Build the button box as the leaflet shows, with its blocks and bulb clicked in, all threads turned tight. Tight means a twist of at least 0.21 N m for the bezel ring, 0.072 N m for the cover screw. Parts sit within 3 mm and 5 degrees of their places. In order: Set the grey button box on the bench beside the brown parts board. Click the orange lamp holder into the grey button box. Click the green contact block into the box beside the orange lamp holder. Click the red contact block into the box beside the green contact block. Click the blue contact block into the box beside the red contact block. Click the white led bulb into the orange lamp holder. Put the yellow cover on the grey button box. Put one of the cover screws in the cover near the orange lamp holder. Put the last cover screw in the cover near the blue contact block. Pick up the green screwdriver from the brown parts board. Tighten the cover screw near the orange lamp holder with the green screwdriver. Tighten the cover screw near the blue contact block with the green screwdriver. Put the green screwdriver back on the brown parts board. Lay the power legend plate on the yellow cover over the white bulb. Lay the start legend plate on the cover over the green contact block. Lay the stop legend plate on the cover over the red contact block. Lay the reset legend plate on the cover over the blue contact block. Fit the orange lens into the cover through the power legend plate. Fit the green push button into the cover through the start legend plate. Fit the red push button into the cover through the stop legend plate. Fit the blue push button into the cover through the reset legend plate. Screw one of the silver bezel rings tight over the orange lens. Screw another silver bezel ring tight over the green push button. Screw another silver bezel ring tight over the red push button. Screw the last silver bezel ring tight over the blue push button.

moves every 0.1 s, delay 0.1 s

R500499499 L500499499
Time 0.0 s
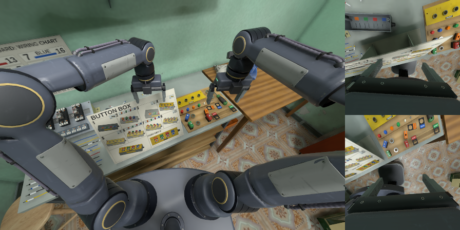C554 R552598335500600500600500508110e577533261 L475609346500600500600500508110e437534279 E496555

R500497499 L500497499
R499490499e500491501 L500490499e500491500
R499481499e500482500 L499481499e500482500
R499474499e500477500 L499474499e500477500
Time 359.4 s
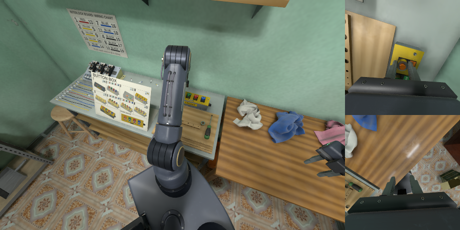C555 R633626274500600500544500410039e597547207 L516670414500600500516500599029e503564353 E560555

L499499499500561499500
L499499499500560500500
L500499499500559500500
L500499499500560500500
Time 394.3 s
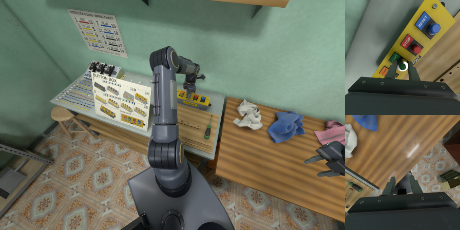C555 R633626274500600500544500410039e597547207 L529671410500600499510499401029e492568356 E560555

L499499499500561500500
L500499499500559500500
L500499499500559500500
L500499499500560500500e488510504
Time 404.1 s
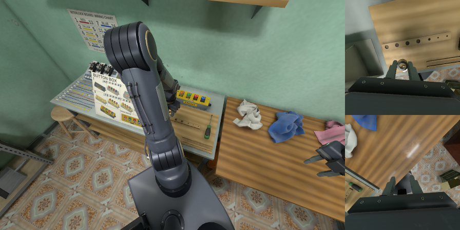C555 R634626275500600500544500410039e597547208 L496657359500600500582500442029e477535317 E560555

L524496524500459499500
L525499525500457499500
L527499526500455500500
L528499527501454500500e507514526
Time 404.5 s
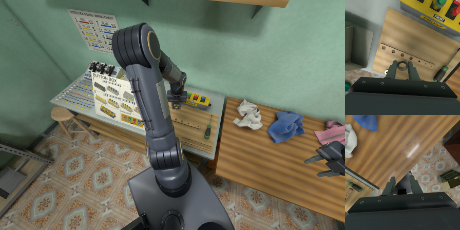C555 R634626274500600500544500410039e597547208 L507655370500600500600500503029e478538323 E560555

L528499527501454500500
L527499527501453500500
L528499526500453500500
L528499526501453499500
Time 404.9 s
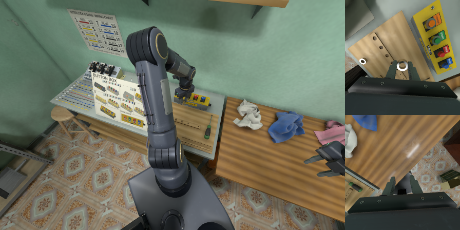C555 R634626274500600500544500410039e597547207 L519655382500600500577501564029e483544333 E560555

L527499526501453499500
L527499527501453500500
L527499526500455500500e522516518
L525500524500458500500e521516516
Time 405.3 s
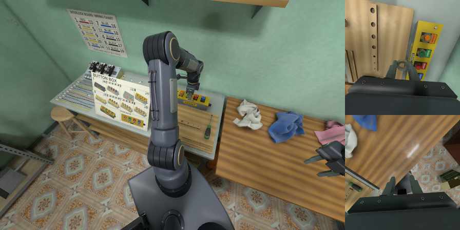C555 R634626274500600500544500410039e597547207 L530655393500600500521500598029e491549341 E560555

L522502522501461500500e521516514
L521508521501463500500
L519514518501467500500
L512517511501479500500
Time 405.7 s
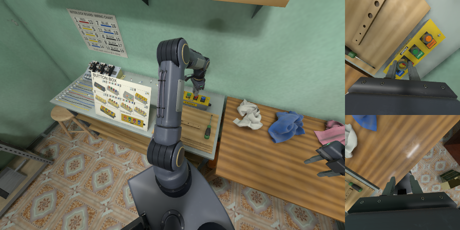C555 R633626274500600500544500410039e597547207 L539656402500600500472500596029e500556347 E560555

L505517503
L500510499
L499503499500500500500
hold
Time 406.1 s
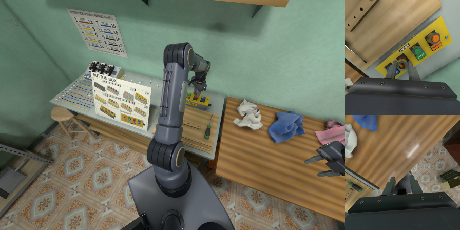C555 R633626274500600500544500410039e597547207 L542663405500600500455500589029e505561350 E560555

L500499499
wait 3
L500498498
hold
hold
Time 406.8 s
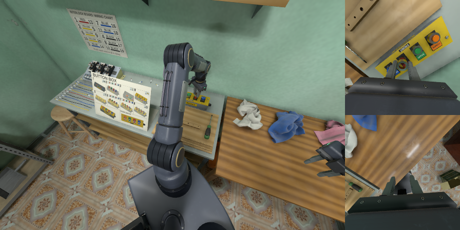C555 R633626274500600500544500410039e597547207 L542663405500600500455500589029e505561351 E560555

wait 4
L499500499
L499501499
L499502499
L499503499
L499504499
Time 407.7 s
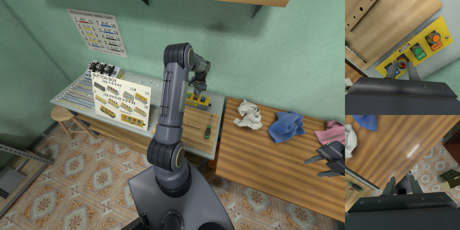C555 R633626274500600500544500410039e597547207 L542663405500600500455500589029e505561351 E560555

L500504499
L500503499
L500503499
L499504499
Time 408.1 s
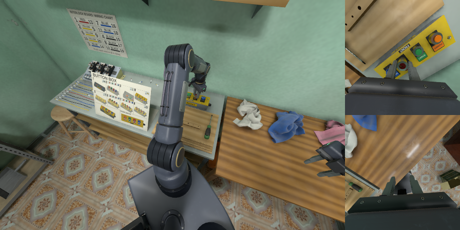C555 R633626274500600500544500410039e597547207 L542666405500600500455500589029e505562351 E560555

L499505499
L499504499
L500504499
L500504499
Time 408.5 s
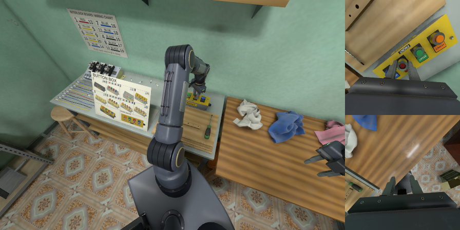C555 R633626274500600500544500410039e597547207 L542668405500600500455500589029e506563352 E560555

L500504499
L499502499
L500499499
hold
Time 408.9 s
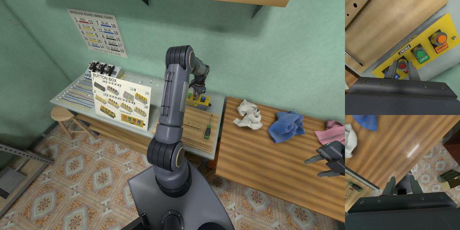C555 R633626274500600500544500410039e597547207 L542669405500600500455500589029e506564353 E560555

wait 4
L499499499500524499500
L499499499500548499500
L499499499500559500500
L500499499500560500500e487507506
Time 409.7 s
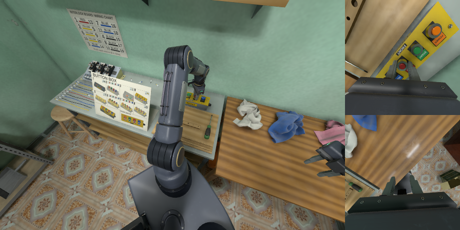C555 R633626274500600500544500410039e597547207 L542669405500600500485500599029e504564353 E560555

L500499499500559500500
L500499499500559500500
L500499499500560500500
L500499499500560500500e487509507
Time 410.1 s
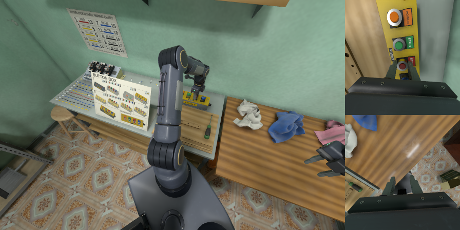C555 R633626274500600500544500410039e597547207 L542669405500600500564500577029e499566355 E560555

L500499499500559500500
L500499498500561500500
L499499498500560500500
L499499498500559500500
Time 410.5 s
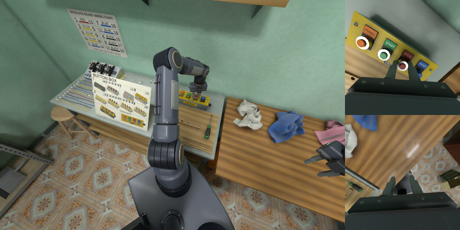C555 R633626274500600500544500410039e597547207 L542669405500600500600500502029e494570357 E560555

L499499498500560500500e490511506
L499499498500561500500
L499499499500559500500
L499499499500559501500
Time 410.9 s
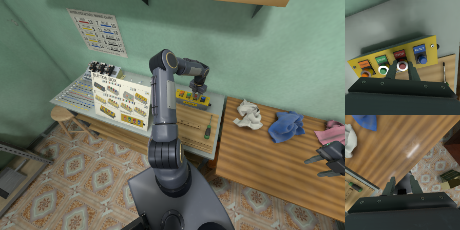C555 R633626274500600500544500410039e597547207 L542669405501600500567500426029e490573359 E560555

L500499499500559500500e492511505
L500499499500559500500
L499499499500560500500
L499499499500560500500e492511504
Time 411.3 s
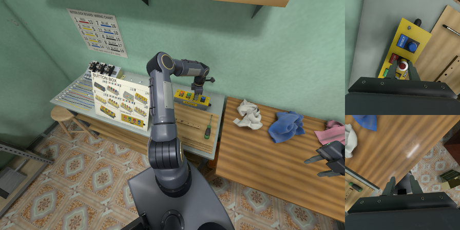C555 R633626274500600500544500410039e597547207 L542670405500600500501500400029e487577361 E560555

L499499499500559500500
L499499499500559500500
L499499499500560500500e494511504
L499499499500559500500
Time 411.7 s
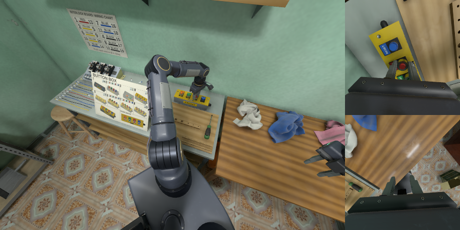C555 R633626274500600500544500410039e597547207 L542670405500600500419500442029e483580362 E560555

L500499499500560500500
L500499499500560500500e495511503
L500499499500560500500
L500499499500557500500
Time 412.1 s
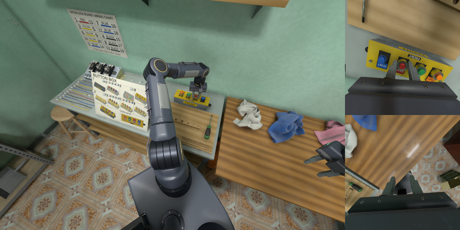C555 R633626274500600500544500410039e597547207 L542670405500600500402500522029e481584363 E560555

L500499499500536500500
L500499499500514500500
hold
hold
